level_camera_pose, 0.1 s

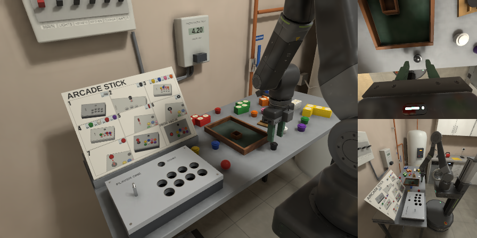R 315 443 662, 0 100 0, 84 0 54, 43. Base. Camera 1305, -4 46 89, 100 9 0
R579611416500600500584500554043 B500500500

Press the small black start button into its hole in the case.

R579614416500600500584500554043
